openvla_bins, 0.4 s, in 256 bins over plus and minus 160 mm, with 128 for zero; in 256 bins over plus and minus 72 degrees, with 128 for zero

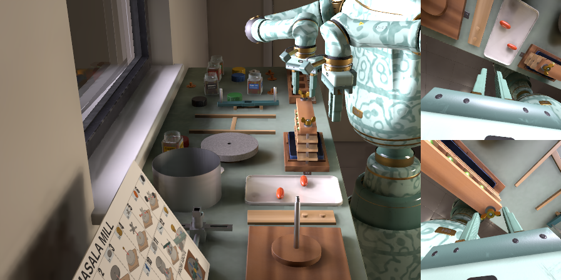R 303 -157 1847, 5 91 41, -76 -23 61, 50. L 311 -64 1432, 3 91 41, -8 -41 91, 20. Base. Camera 774, -4 -92 -40

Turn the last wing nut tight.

128 128 128 128 128 128 76 128 128 128 128 128 128 46 128 128 128
